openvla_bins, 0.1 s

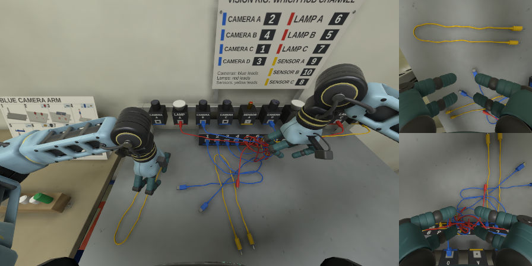R 257 63 412, -1 67 74, -100 0 -1, 25, tips 19 -21 109, 19 21 109, -19 21 109, -19 -21 109. L -138 143 432, -1 69 72, 23 -70 67, 25, tips 19 21 109, 19 -21 109, -19 -21 109, -19 21 109. Base. Head 0 47. Camera 573, 0 -68 -73

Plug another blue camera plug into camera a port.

132 130 126 128 128 128 59 128 128 128 128 128 128 128 128 128 128 128 128 138 132 130 127 148 151 59 128 128 128 128 128 128 128 128 128 128 128 128 128 128 128 128 128
